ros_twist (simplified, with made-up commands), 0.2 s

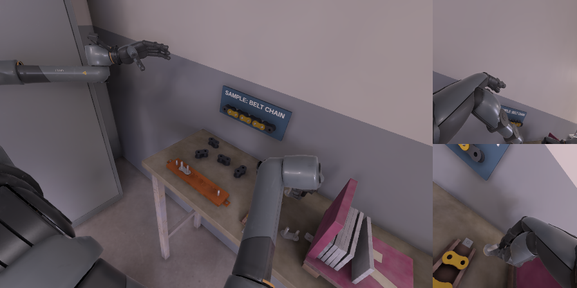R 603 -490 101, 13 -10 -99, 96 -23 15, 0, tips 18 38 123, 24 53 124, 6 54 125, -13 40 59. L 628 126 365, -3 -98 -19, -91 10 -39, 96, tips 17 13 122, 29 -106 123, 6 -107 125, -18 -107 121. Base. Camera 92 -439 568, 72 36 -60, 52 -85 10

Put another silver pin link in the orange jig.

right_twist: {linear: {x: -0.035, y: 0.088, z: 0.029}, angular: {x: 0.04, y: -0.44, z: -0.40}}
right_gripper: {position: 0.000}
right_thumb: {thumb_x: 0.000, thumb_y: 0.000, thumb_z: 0.000}
right_index: {index_x: 0.000, index_y: 0.000, index_z: 0.000}
right_middle: {middle_x: 0.000, middle_y: 0.000, middle_z: 0.000}
right_ring: {ring_x: 0.000, ring_y: 0.005, ring_z: -0.004}
left_twist: {linear: {x: 0.000, y: 0.000, z: 0.000}, angular: {x: 0.00, y: 0.00, z: 0.00}}
left_gripper: {position: 0.096}
left_thumb: {thumb_x: 0.000, thumb_y: 0.000, thumb_z: 0.000}
left_index: {index_x: 0.000, index_y: 0.000, index_z: 0.000}
left_middle: {middle_x: 0.000, middle_y: 0.000, middle_z: 0.000}
left_ring: {ring_x: 0.000, ring_y: 0.000, ring_z: 0.000}
cmd_vel: {linear: {x: 0.000, y: 0.000}, angular: {z: 0.00}}
